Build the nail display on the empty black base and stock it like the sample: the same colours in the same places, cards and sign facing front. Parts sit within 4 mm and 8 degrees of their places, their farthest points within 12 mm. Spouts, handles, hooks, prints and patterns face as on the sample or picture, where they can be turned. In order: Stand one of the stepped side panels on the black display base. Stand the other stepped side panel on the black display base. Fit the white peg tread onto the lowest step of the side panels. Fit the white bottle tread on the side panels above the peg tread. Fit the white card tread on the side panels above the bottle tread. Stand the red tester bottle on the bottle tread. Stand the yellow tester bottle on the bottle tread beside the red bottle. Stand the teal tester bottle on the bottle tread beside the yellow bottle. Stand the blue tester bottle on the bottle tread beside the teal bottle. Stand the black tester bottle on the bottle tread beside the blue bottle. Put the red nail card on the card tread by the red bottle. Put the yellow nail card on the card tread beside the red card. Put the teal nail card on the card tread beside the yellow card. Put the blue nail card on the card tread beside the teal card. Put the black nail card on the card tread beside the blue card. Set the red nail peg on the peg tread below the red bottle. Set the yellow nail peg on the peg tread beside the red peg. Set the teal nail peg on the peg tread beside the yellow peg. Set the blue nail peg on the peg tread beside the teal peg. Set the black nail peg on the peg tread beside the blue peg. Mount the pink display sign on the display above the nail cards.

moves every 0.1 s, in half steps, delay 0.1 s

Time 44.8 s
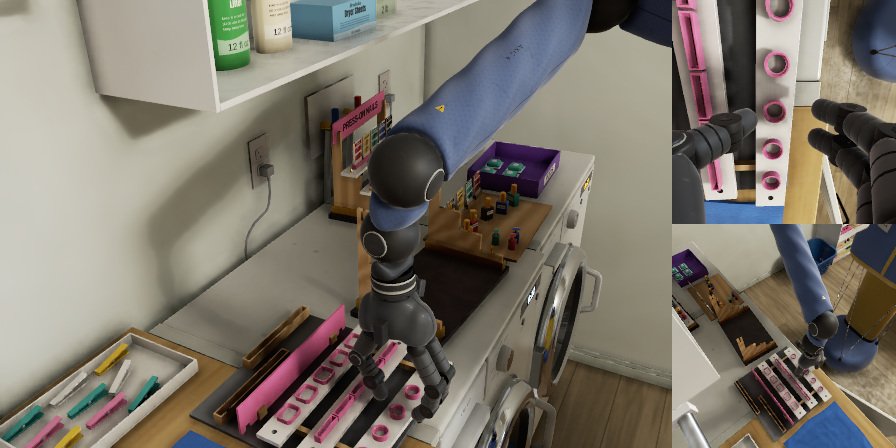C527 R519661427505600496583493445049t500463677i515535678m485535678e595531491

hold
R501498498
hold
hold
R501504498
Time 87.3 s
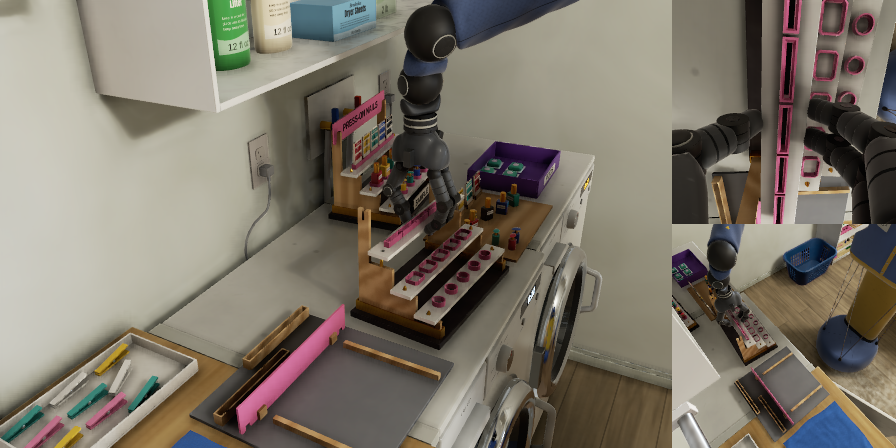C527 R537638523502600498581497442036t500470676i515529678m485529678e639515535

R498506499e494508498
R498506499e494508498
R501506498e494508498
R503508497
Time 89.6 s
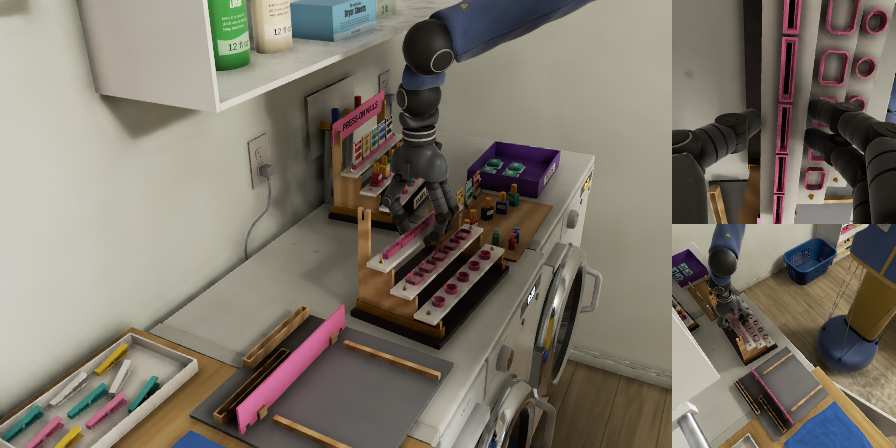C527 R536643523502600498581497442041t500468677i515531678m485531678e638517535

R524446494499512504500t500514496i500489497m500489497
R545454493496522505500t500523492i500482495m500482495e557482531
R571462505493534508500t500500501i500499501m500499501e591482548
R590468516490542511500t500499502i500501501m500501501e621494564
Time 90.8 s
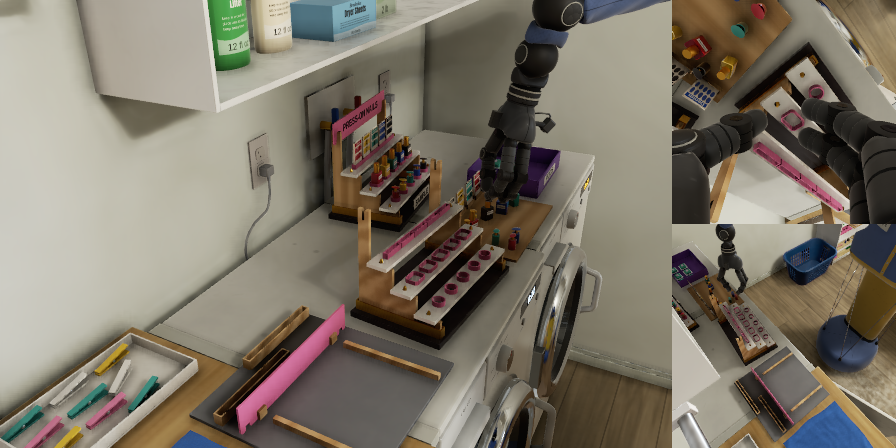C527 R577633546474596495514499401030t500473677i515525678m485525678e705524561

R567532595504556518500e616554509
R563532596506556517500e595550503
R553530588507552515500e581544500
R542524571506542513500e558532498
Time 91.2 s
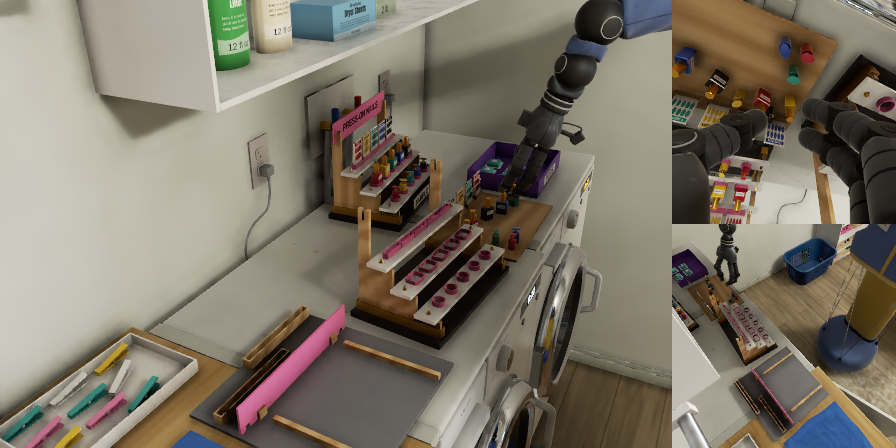C527 R594641570462592512467499406030t500473677i515525678m485525678e734537563

R530518552505530508500
R516508527504518506500
R507502511503508503500
hold
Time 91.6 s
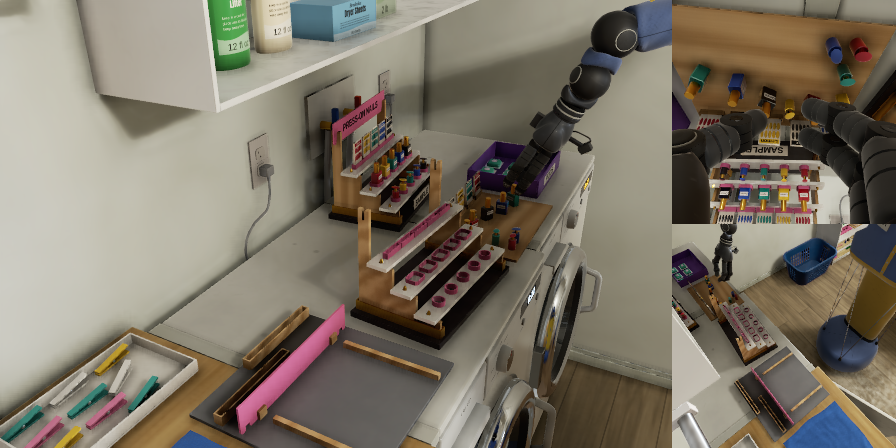C527 R599644580460589522449498414030t500473677i515525678m485525678e739540562

R501496498
hold
hold
R495498496499500497500t500501500
R487502495498498493500t500506498i500496499m500496499
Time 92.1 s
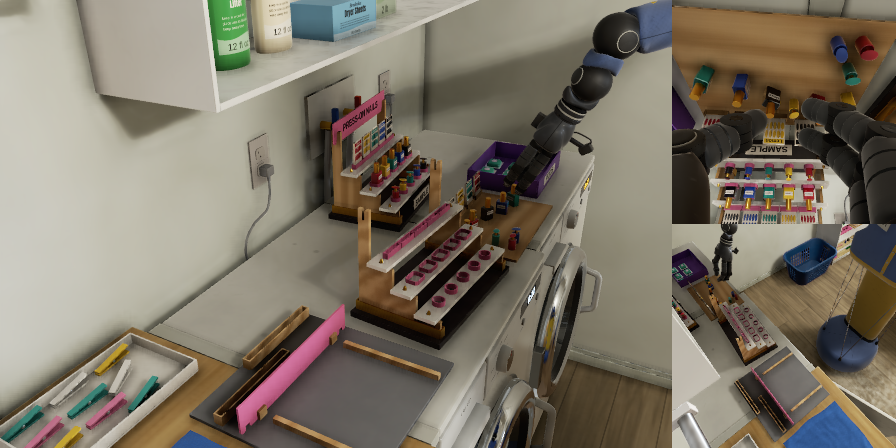C527 R599644581460589523449499414030t500473677i515525678m485525678e738540563

R463510495493492485500t500503500i500497500m500497500
R444518496486488476500t500506498i500495499m500495499
R429520495483486470500t500513495i500490497m500490497
R429520495486486469500t500502500i500499500m500499500
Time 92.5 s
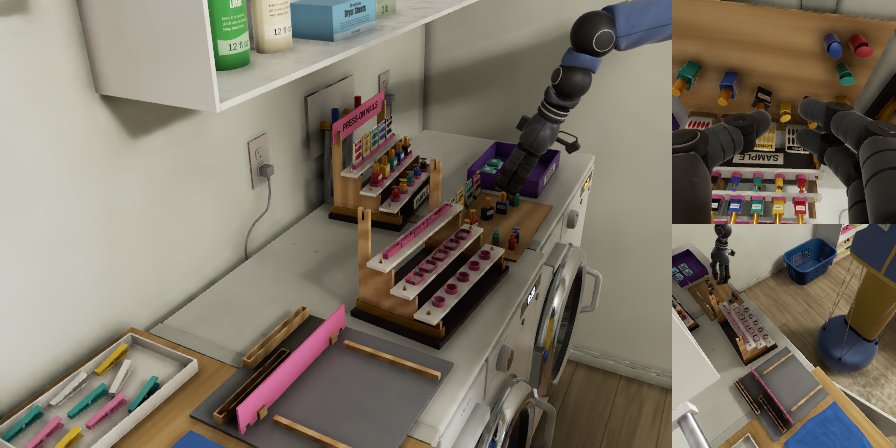C527 R590648580470595513455498411021t500478675i515521677m485521677e716535564

R432518494486486469500t500506499i500495499m500495499
R436518495488486470500t500492503i500505502m500505502
R438518494490488471500
R455514494493492478500
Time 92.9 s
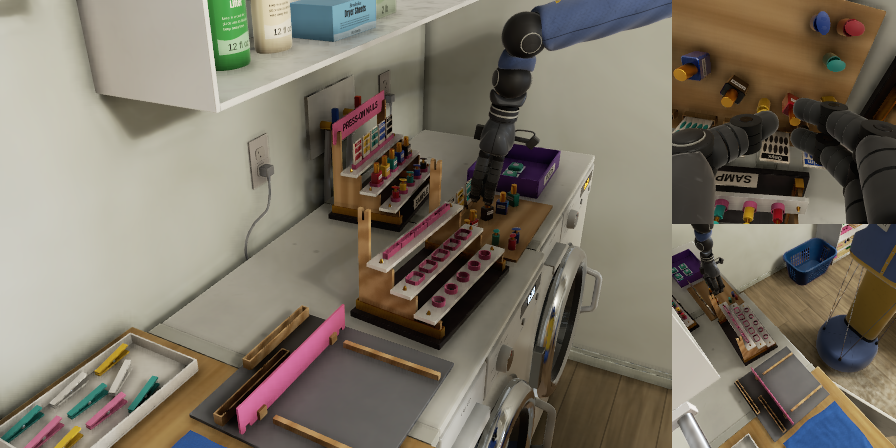C527 R578652580488599502463497407012t500483674i515517676m485517676e691533561

R474504495498496489500t500497501
R492498497500498496500
hold
hold
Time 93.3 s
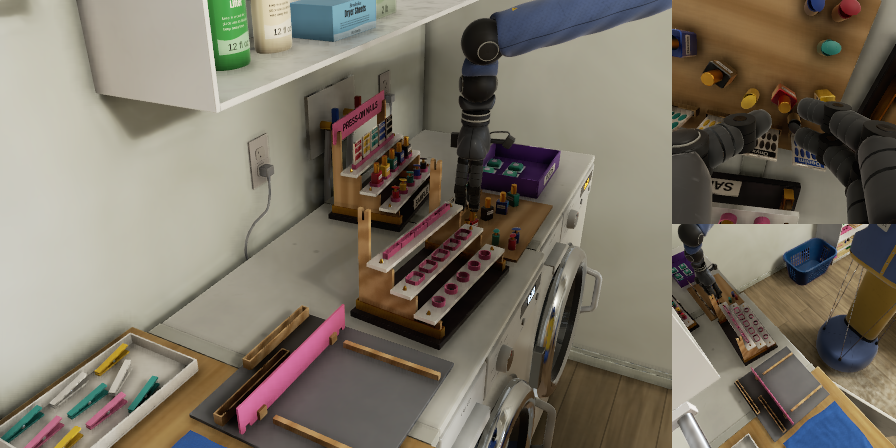C527 R572655579499600497467497406023t500477676i515522678m485522678e674533557

hold
hold
hold
R503504497
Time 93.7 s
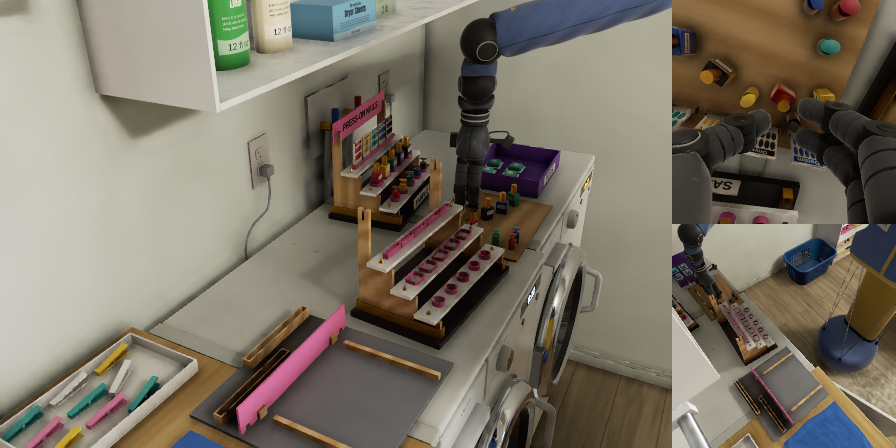C527 R571655579499600498467498406023t500476676i515522678m485522678e674533556

R503512497501502498500
R503516497
R500516496
R501514496502500501500
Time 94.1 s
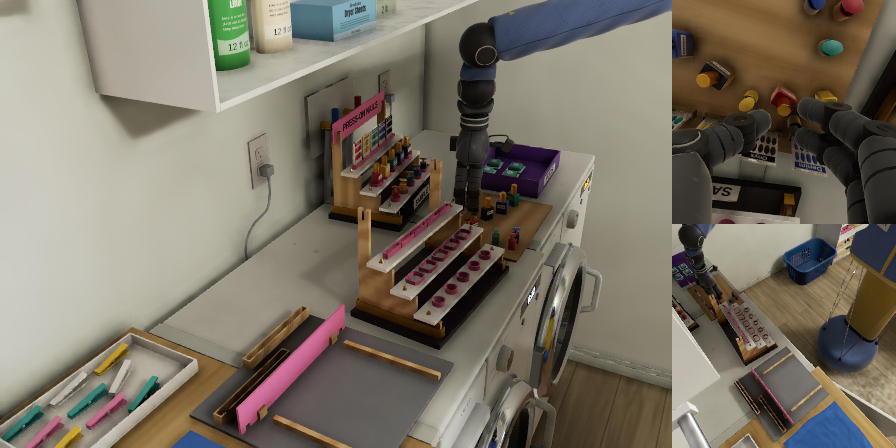C527 R572658579500600498466498406023t500476676i515522678m485522678e673535556

R501510496t500503500i500497500m500497500
R503504497t500504500i500496500m500496500
R501502496t500504500
Rt500504500i500496500m500496500
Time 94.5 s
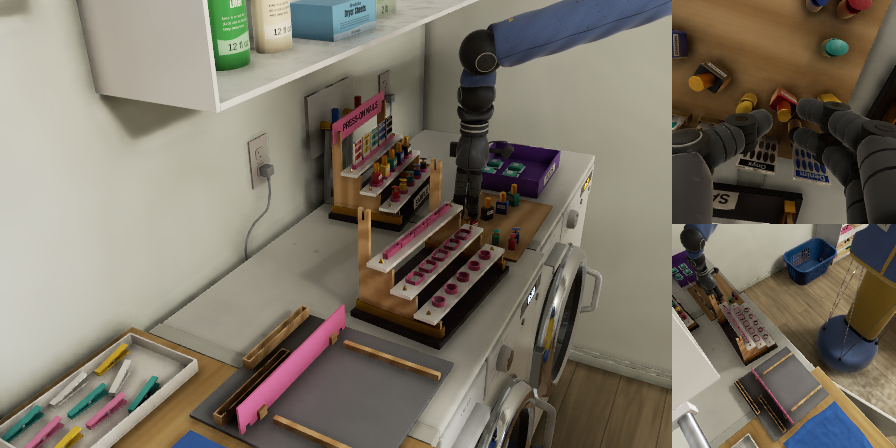C527 R572661579500600499466498406018t500479676i515519678m485519678e673536557

R501498498t500504500i500496500m500496500
R501498498t500504500i500496500m500496500
R501500496t500504500i500496500m500496500
Rt500504500i500496500m500496500
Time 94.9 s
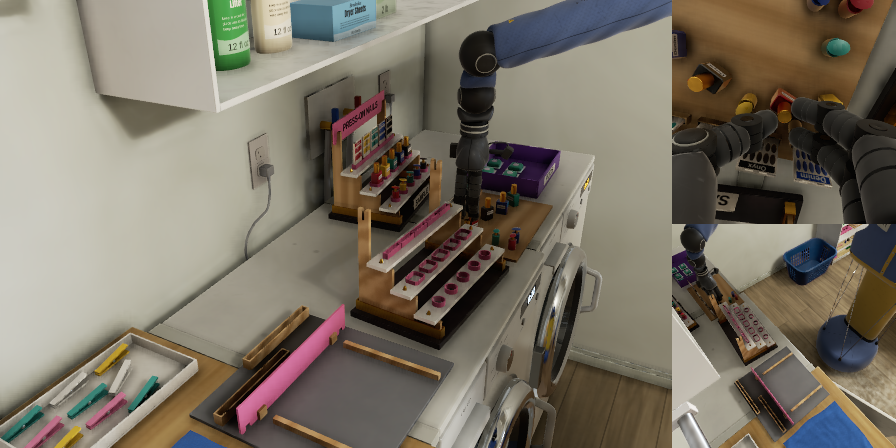C527 R572661579500600498466498406009t500484676i515515678m485515678e673537557

Rt500499500i500501500m500496500
Rm500496500
Rm500496500
Rm500496500
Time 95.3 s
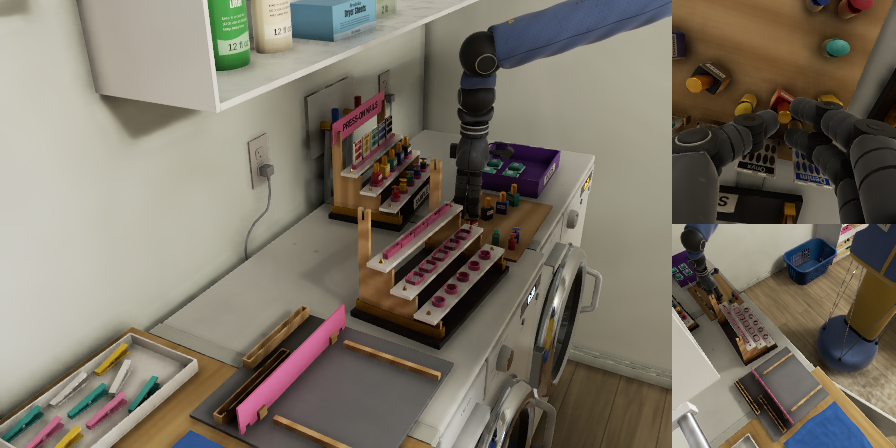C527 R572661579500600498466498406007t500483676i515515678m485510678e673537557

R501496498t500503499i500498499m500499499
Rt500506498i500495499m500498499
Rt500502500i500498500m500499500
Rt500499500i500501500m500500501
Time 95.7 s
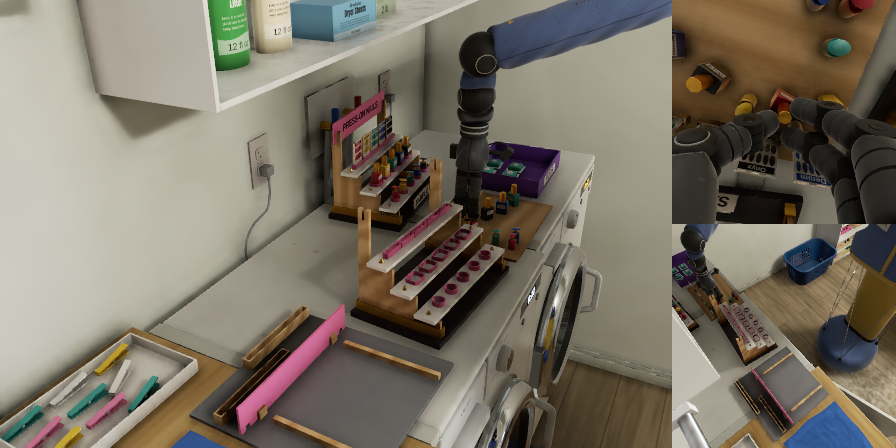C527 R572662579500600498466498406003t500486676i515514678m485508677e673537557

Rt500502500i500498499m500498500
R501490496t500504498i500497498m500497498
R501480496
R503460492t500504499i500495499m500497499
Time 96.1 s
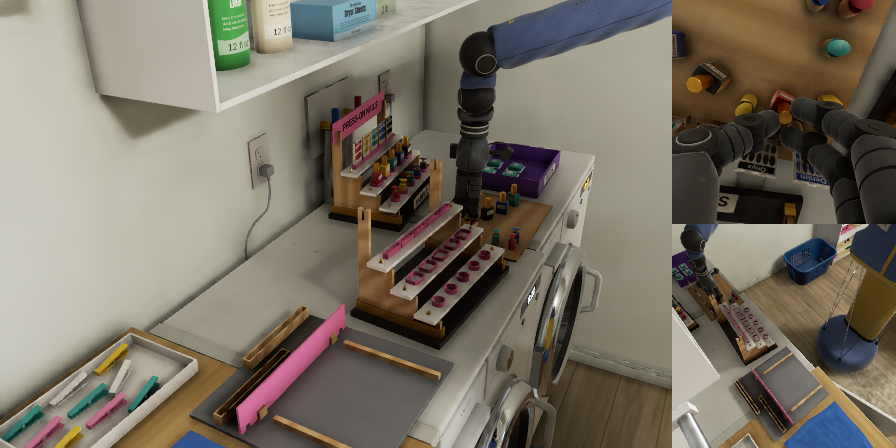C527 R572661579500600498466498406002t500486676i515515677m485506677e673536557

R506442485m500499500e505474498
R510426467500498500500e513464499
R513418447498496499500m500499500e520462499
R509414424498496499500i500494498e518464498
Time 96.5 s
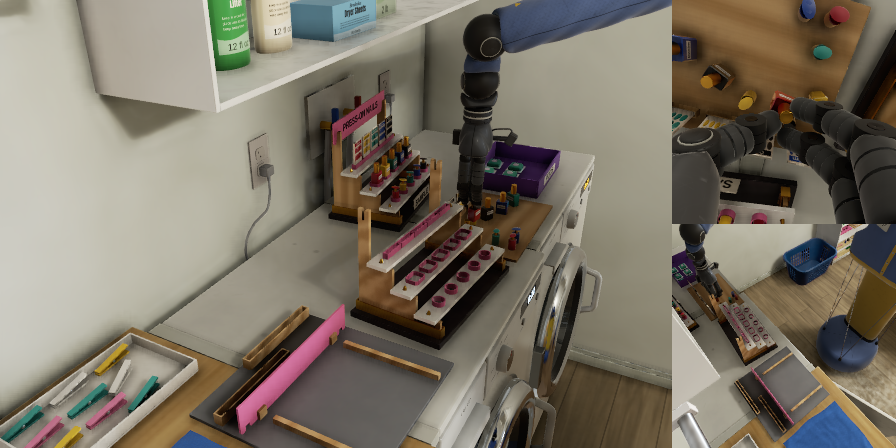C527 R573651576499600499467498406000t500486676i515515678m485504676e676531557

R500414406498494499500e507462494
R484422392498494499500e485444482
R470436385496494499500e461442473
R453454378e445462471
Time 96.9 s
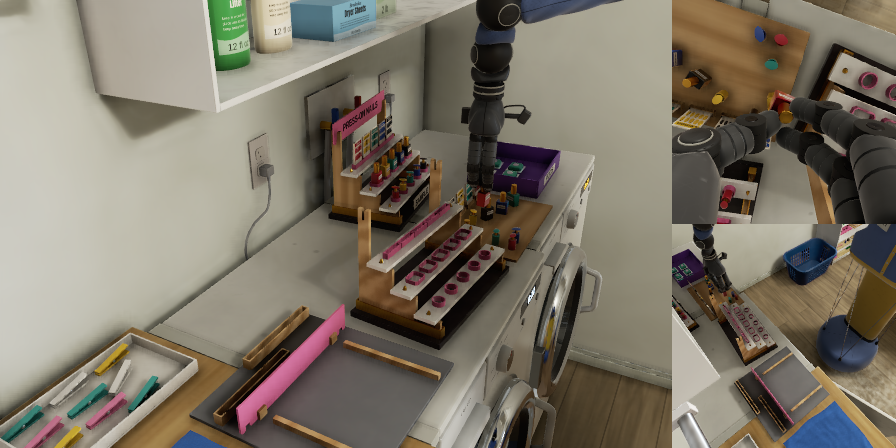C527 R572632555499600498471498404000t500486676i515514678m485503676e677517554

R442472379496496499500e432482471
R433490382496494499500e420498468
R427500386498494499500e413504464
R421510390498494499500e406510459
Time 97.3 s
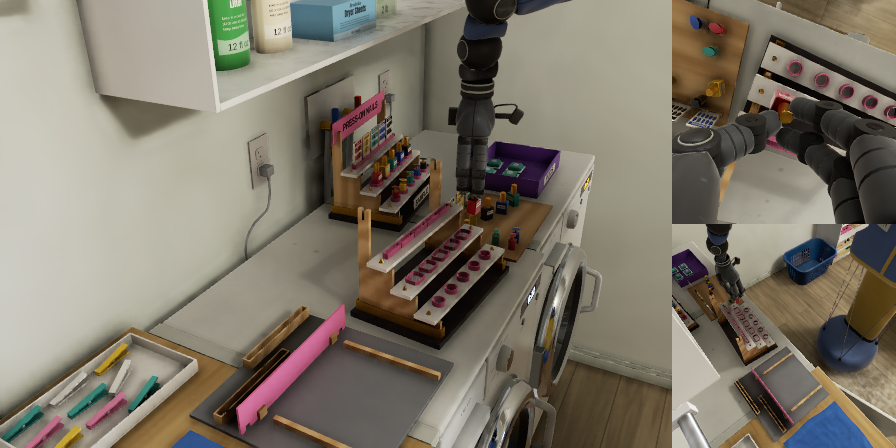C527 R559627530500600496474496403000t500486676i515514678m485503676e661514547

R418516393497494501500e405518457
R416522397497494501500e405522452
R420528405497494501500e406526448
R430526419497496501500e419526453
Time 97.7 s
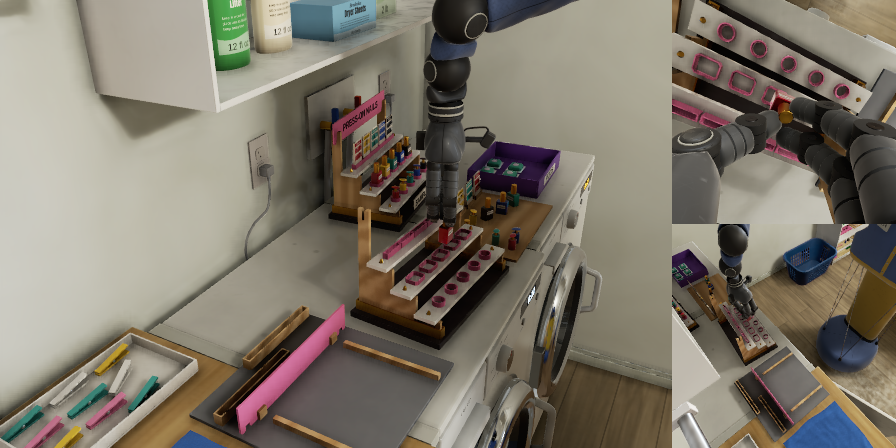C527 R541632509501600495478495402000t500486676i515514678m485503676e641516536

R442522436e437524462
R464514459499498502500
R484506479
R496500492
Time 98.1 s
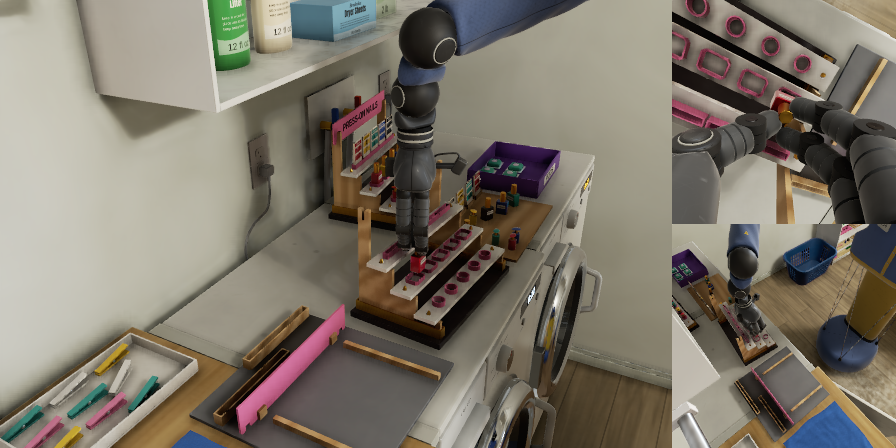C527 R531637497501600494480494402000t500486676i515514678m485503676e631519530

hold
hold
hold
hold
R501498498
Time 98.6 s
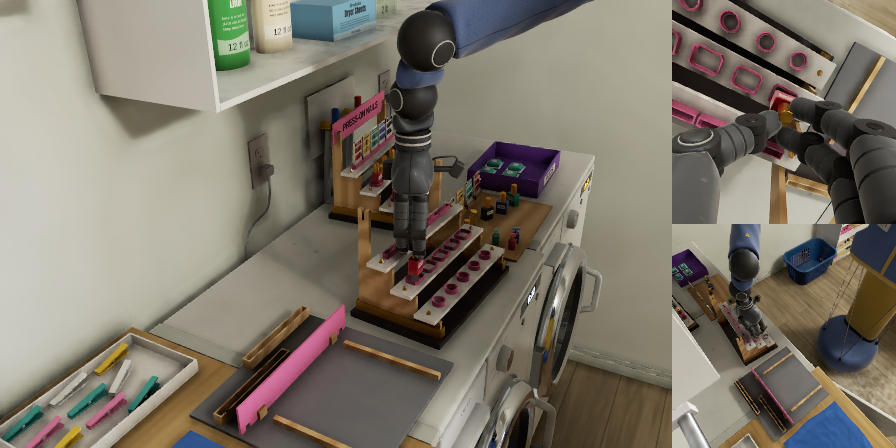C527 R530637497501600494481494402000t500486676i515514678m485503676e631519530

R501502498
R499504497499502497500
R500506496
R500506496
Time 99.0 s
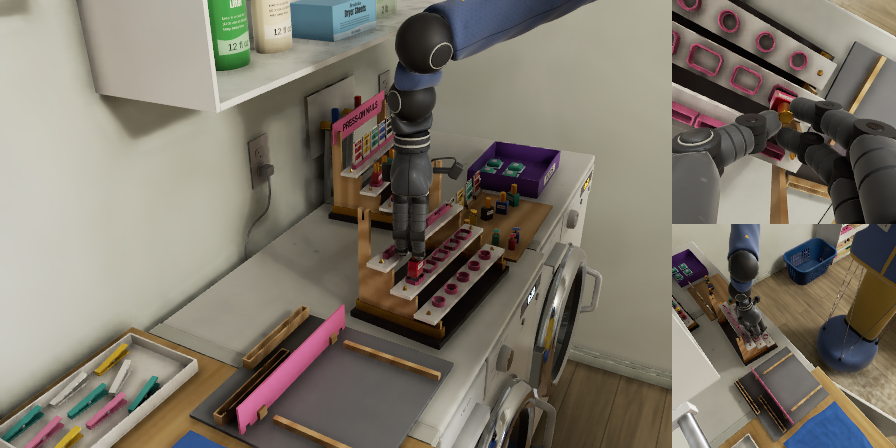C527 R530638497501600493480494402000t500486676i515514678m485503676e631520530

R501508496
R501506496
R501504496
R501502496
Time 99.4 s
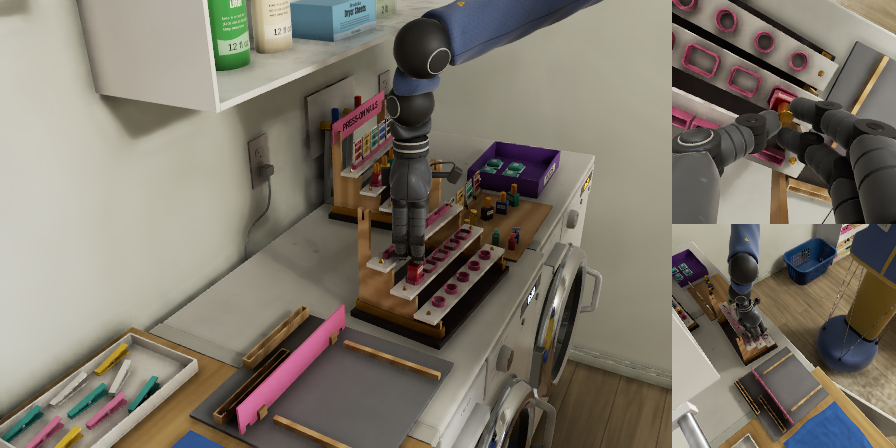C527 R530640497502600493480494402000t500486676i515514678m485503676e630522530

Rt500502499i500497499
R501500498t500501500i500499500
Rt500499500i500501500m500502500
Rt500497500i500503500m500503500
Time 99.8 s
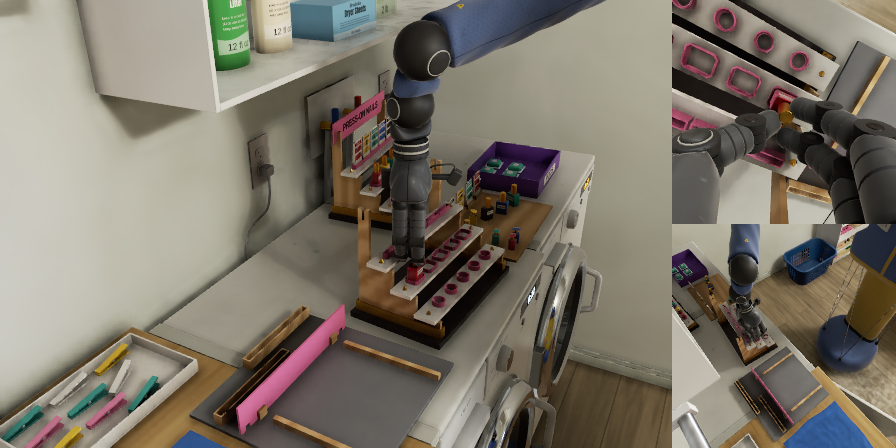C527 R530641497502600493480494402001t500486676i515515678m485503676e630522530

Rt500496500i500504500m500505500
Rt500493500i500507500m500511501
R501498496t500495500i500504500m500513501
Ri500502500m500511502
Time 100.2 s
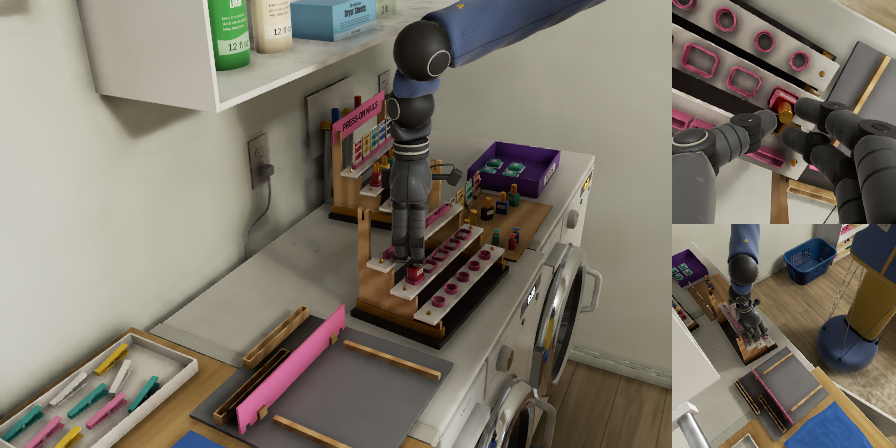C527 R530641497502600493480494402015t500480676i515521678m485513677e630522530

Rm500507501
Ri500499500
R501498496
hold
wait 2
